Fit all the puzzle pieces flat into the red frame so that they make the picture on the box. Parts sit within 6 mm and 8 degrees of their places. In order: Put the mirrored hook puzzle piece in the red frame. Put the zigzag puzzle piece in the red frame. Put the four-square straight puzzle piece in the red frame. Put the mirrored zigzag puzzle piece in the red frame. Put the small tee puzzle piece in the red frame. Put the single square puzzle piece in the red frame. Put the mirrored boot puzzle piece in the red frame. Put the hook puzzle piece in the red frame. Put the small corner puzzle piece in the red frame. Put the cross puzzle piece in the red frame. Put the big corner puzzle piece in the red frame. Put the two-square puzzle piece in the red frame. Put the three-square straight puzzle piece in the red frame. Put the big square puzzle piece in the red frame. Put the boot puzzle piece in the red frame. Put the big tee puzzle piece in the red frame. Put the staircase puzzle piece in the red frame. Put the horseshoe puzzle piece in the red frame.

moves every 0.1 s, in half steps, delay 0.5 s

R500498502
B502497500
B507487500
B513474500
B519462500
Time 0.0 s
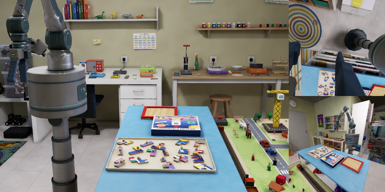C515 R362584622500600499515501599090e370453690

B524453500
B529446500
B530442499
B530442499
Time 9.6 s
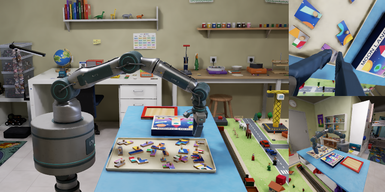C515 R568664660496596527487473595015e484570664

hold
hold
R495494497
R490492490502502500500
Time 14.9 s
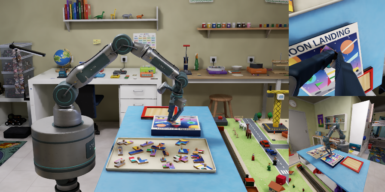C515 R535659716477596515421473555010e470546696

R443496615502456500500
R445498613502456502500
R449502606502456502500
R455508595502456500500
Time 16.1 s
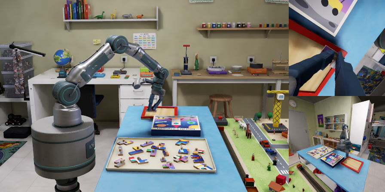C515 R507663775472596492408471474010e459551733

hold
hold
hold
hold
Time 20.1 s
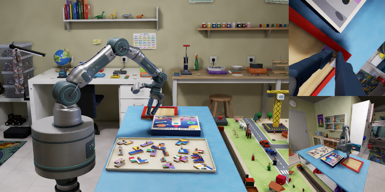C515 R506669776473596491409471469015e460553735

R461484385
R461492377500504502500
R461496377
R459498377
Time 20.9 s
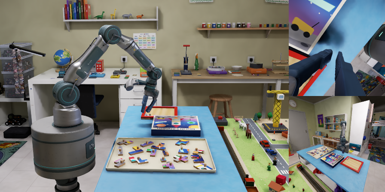C515 R496659744473596493408472471015e450534716

R461498377
R459498377498502502500
R461498377
R461498377498502500500
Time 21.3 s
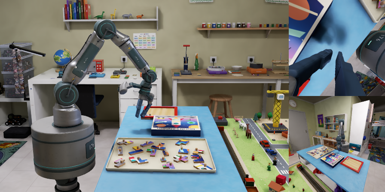C515 R488659720474596493408473473015e445526703

R460500379498502500500
R463506388498504500500
R468516399
R476524421
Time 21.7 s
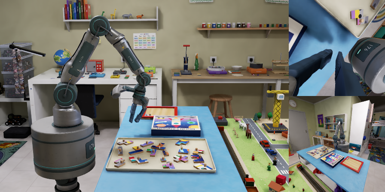C515 R481659695473596493407472474015e440522692

R481532443
R491530467498502500500
R495522487
R498510498
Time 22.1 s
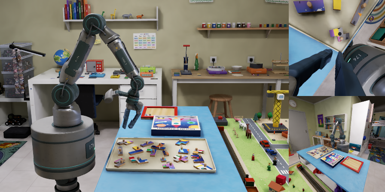C515 R474661672474596494407473476015e437520681

hold
R500498500
hold
hold
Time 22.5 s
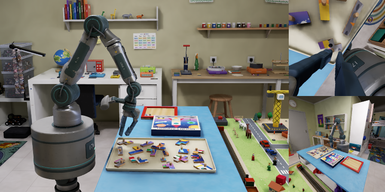C515 R471667664474596494406473477015e441523677

hold
hold
R500500502
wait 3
R501508496
R502518492498500500500
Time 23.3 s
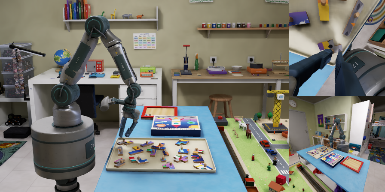C515 R471667664474596494406473477015e442523677

R501524494
R500520498
R500514502
R500512502
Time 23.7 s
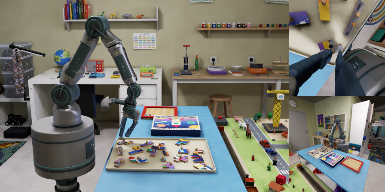C515 R472668664474596494406473477015e442523677

hold
R500504500
hold
R498500500
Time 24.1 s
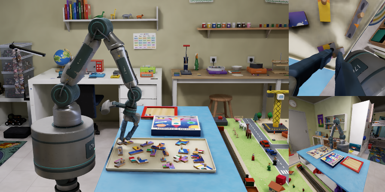C515 R472672663474596493406473478015e447526676

hold
hold
hold
R498500500500500500494
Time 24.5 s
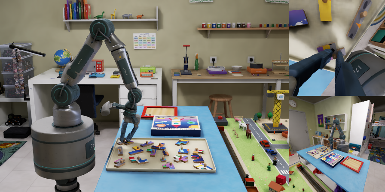C515 R472674663474596493406473477015e448527676

hold
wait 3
R498498502
hold
hold
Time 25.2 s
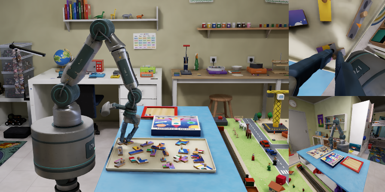C515 R472674663474596493406473477010e448527675

hold
R500494500
R500488500
R498474500
R498464502
R500454510500504500500
R505450524500508500500
R514450550500512500500
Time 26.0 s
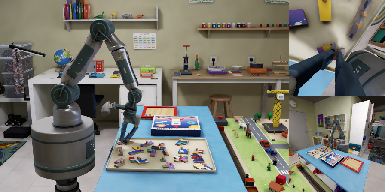C515 R472674663474596493406473477010e447527676

R521456576500516500500
R527472604502520500500
R532486619502522500500
R536496628502524500500
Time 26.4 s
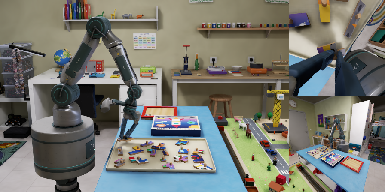C515 R472666664474596493406473479010e440522678

R536498630502524500500
R536500630502524500500
R536500630502524500500
R536500630502524500500
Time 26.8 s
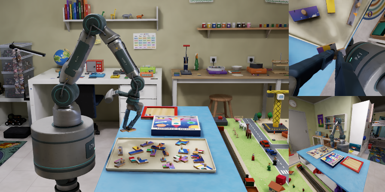C515 R477659681473596496404473490010e438521686

R536500630502524498500
R536500630502524498500
R536500630504524499500
R536500630504524499500
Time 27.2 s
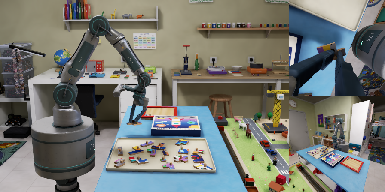C515 R484659707472596500404472506010e443524697

R536500628502524498500
R538500629502524498500
R538500631502524500500
R538500631504524501500
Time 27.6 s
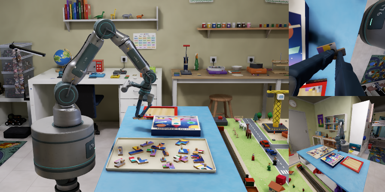C515 R492659734473596505406472521010e448529708

R535504626502524498500
R532512609502522498500
R526520591502520498500
R519528563502516498500
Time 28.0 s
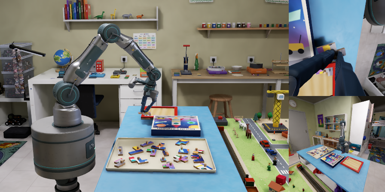C515 R499659760474596509411472536010e453537720

R510530539502512498500
R505532515
R501528504
hold
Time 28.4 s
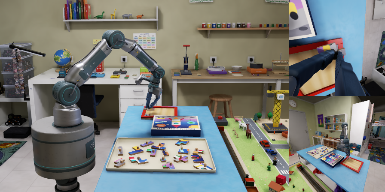C515 R505660784475596514418472549010e457547731

R498504498
hold
hold
hold
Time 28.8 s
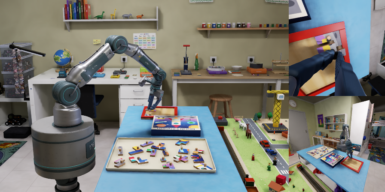C515 R508666791476596516421471555010e459552734

hold
hold
R497496497
hold
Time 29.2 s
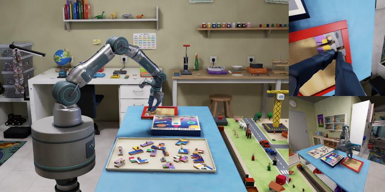C515 R508668791476596516421471554010e460552734

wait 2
R497500497500498500500
R495504497500496500500
R495508497
R497510497
R497510497
R495508497
R495506497
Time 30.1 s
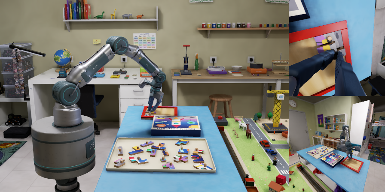C515 R507668791476596516421471554010e460552734

hold
R498500498
hold
hold
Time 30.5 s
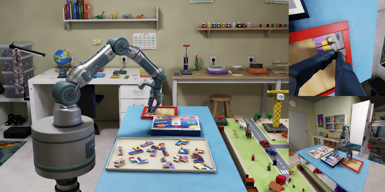C515 R507671791476596516420471553010e460553735

R498498500500502500505
hold
hold
hold
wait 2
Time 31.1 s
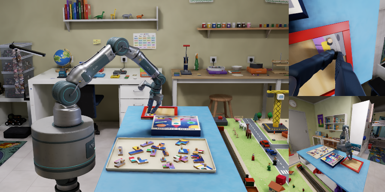C515 R507672791476596516420471553010e460554735

R498494498
R496490499
R496480499
R497470497
R497458487
R493452474500504500500
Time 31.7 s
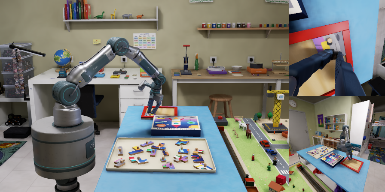C515 R507672791476596516421471554015e460554735

R487452448500508500500
R480458422500512500500
R473472394500514500500
R470484379500514500500
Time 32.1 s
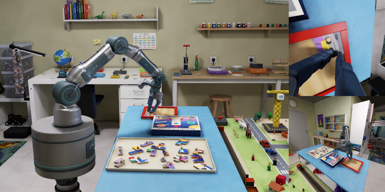C515 R506667790476596516421471554015e459551733

R468492371500514500500
R468496371498516500500
R466498370498516500500
R466498370498516502500
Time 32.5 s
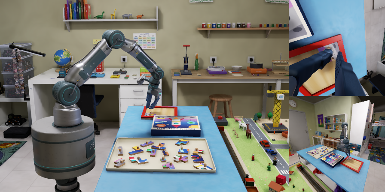C515 R503659776478596518425471560015e454540724

R468496371498514502500
R468498371498514500500
R468498371498516500500
R468498371498516500500
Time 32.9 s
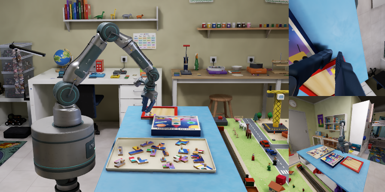C515 R498659750480596521432472567015e448530710

R470498371498516502500
R468498371498514502500
R470498371498514502500
R470498371498514500500
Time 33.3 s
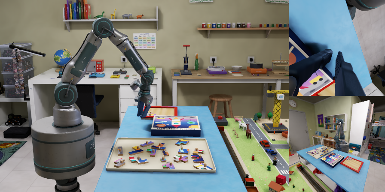C515 R492659724483596523439472574015e443524696

R470498371496516499500
R468498371496516499500
R470498371498516502500
R470498371498514502500
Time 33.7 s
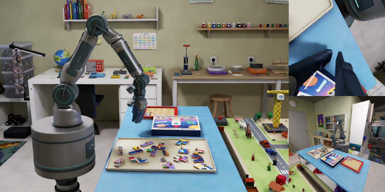C515 R486659698485596525448471580015e439521684

R473500369498514502500
R472502373496514501500
R474510382496516499500
R475520395496516499500
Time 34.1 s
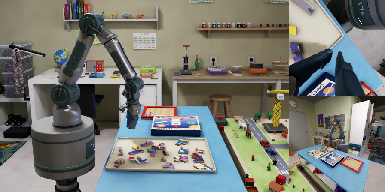C515 R480659672488596526457472586015e434520672

R481532418498514502500
R488538442498512502500
R496536471498508502500
R499526487498506500500
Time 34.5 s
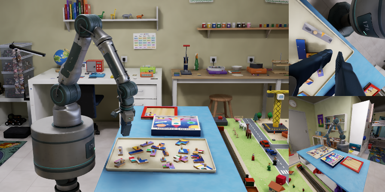C515 R474659647491596527467472590015e432522660

R498512498498504500500
R498502500
hold
R500498502498500500500
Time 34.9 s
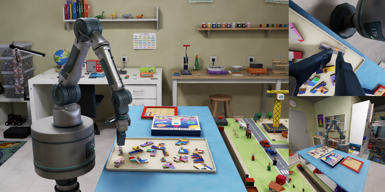C515 R472667634493596527475472593015e435526651

hold
hold
R498504502
R496512499
R496516501498500502500
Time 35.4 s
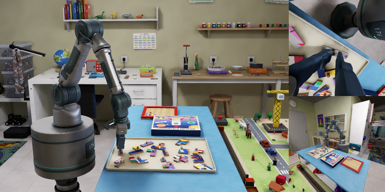C515 R472668634493596527476472593015e436527650

R498516502
R500514502
R498512500
R498508500
